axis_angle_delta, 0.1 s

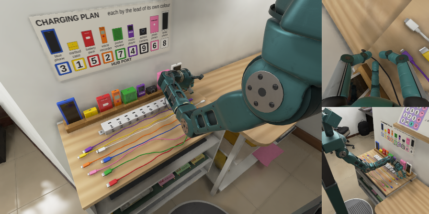R 568 -290 35, 12 -60 -79, -16 77 -61, 22, tips 0 -19 152, 17 10 153, -16 10 153. Base. Camera 10 283 592, 61 -42 -67, -55 -83 1

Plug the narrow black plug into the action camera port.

position: 0.4 -0.6 0.6; rotation: -0.04 -0.04 1.00 9.0; gripper: 2.2; thumb: 0.0 0.0 0.0; index: 0.0 0.1 0.0; middle: 0.0 0.1 0.0
base: 0.0 0.0 0.0
